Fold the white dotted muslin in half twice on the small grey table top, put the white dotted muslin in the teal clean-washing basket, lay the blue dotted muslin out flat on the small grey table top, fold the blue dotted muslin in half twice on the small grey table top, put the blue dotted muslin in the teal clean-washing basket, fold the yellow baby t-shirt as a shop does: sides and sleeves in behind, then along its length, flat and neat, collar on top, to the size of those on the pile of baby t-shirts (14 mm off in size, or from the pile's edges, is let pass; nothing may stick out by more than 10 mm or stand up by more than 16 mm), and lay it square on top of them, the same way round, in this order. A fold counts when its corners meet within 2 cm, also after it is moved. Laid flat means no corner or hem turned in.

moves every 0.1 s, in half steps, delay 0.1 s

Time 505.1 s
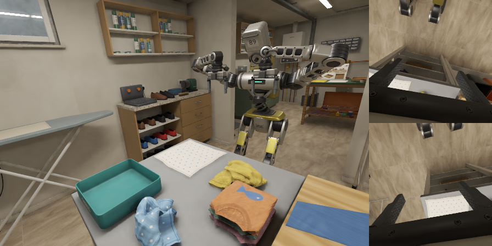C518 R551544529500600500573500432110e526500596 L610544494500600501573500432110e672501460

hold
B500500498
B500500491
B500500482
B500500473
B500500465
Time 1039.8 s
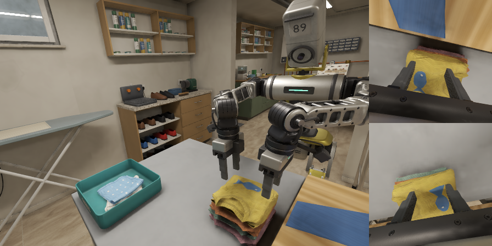C518 R534585373506600493572500570060e545541447 L558585351494600506429500430060e630535367

R496472506498500498500 L506472498502502502500
R496478504 L504480498502500502500
R500488502 L502490500
hold
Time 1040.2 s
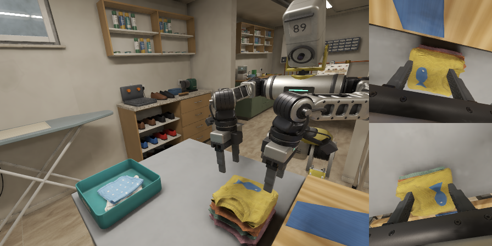C518 R534580374507599492572501570070e544539448 L559580350493599507429500430070e632533366

hold
hold
R500490510500500498509 L510488504500500502509e515490487
R503478522498500498521e479494525 L520476507502500502521e529486479
R509468534498500498500 L535468512502500502500e543488468
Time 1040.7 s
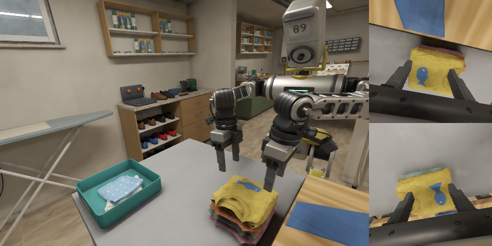C518 R534579376507599492572500570090e541539451 L560579351492599507429499430090e635532364

R518464543498500498508 L541466522502500502508e553488466
R524472553498500496500 L551472530502500502500
R527470557498500496505 L554470534504500502505
R531476559498500496500e470502551 L556476538504500502500
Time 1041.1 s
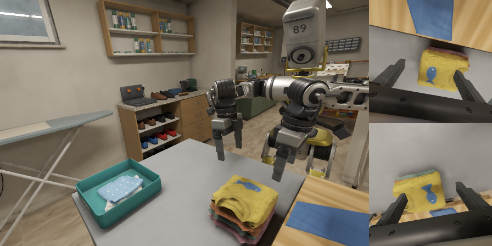C518 R538572385509599490572501570104e534540461 L570572356490599509429499430104e647530356

R533482559498500498503e470490557 L556480540502500502503
R537486560500500498500e474490555 L556486544502500502500
R539486560e480498549 L556488544
R539488558500500496500e482488547 L556490544504502500500
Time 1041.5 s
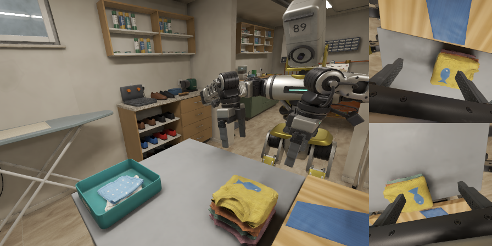C518 R546568398510599489572501570107e529538473 L582568365488599510429499430107e659529351

R541492556498500496503e484484547 L554490544504502500503
R541492556 L552492544502500500500
R538494552 L548494542
R530496543 L540496534502500500500
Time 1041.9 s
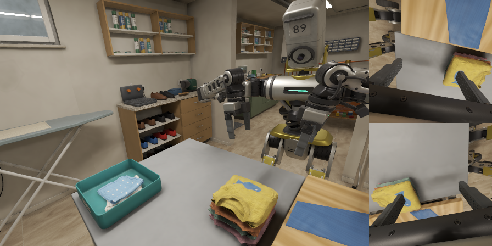C518 R554566410511599487572501570110e526537482 L593566374488599511429499430110e668530349

R521498531 L529498525
R511498516 L515500513
R504500506 L504500504
hold
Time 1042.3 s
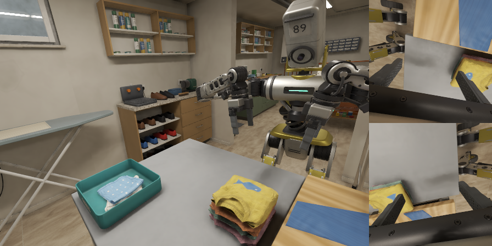C518 R558566416511599487572501570110e526537485 L599566378488598512429500430110e671530349

hold
hold
hold
hold
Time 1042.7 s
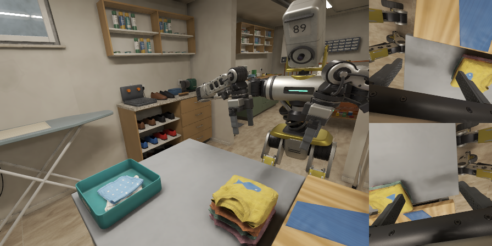C518 R559566416512599488572500570110e526537485 L599565378488599512429500430110e671530349

hold
hold
hold
hold
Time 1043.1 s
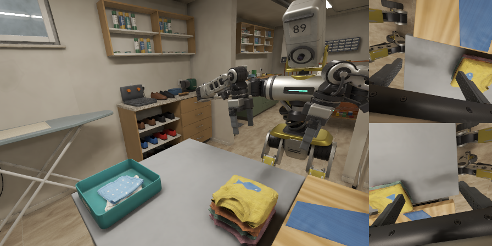C518 R559566416512599488572500570110e526537485 L599565378488599512429500430110e671530349

done
